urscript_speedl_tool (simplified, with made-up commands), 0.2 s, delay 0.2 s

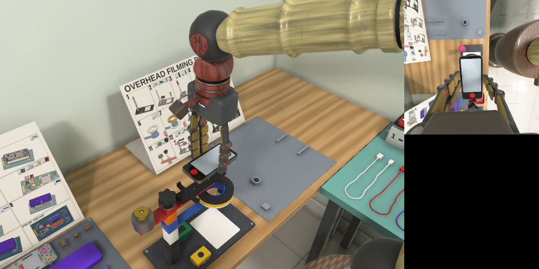R 20 511 538, 0 100 1, 68 1 -73, 59. Base. Camera 795, 0 64 77, 100 0 0

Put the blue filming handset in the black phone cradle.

speedl(in_tool([-0.012, -0.001, 0.057, 0.00, -0.02, 0.01]), a=5)
rq_move(159)
set_base([0.000, 0.000, 0.00])
